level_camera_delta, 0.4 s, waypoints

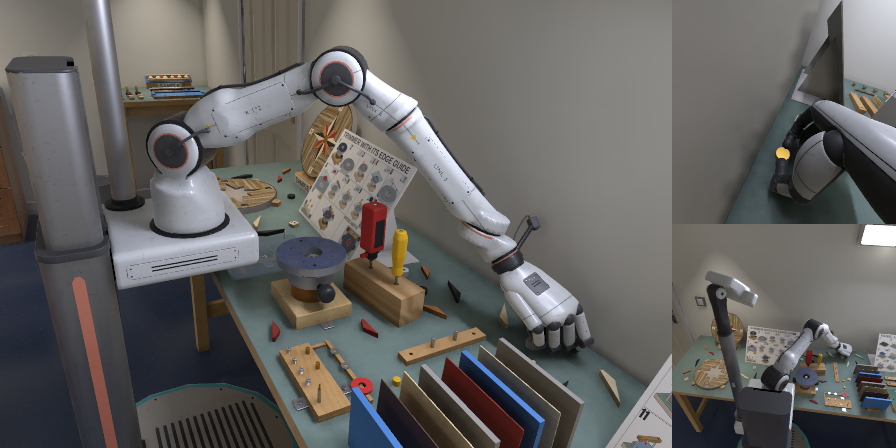R 486 613 806, 37 92 9, 42 -9 -90, 9, tips 25 44 155, 25 87 156, 9 62 96, -14 57 86, -30 57 78. Base. Camera 1434, 2 41 91, 100 -4 0

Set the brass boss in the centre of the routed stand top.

R499497500500500500491t501506498i501495498m500501495r500501495l500502496 B500500500
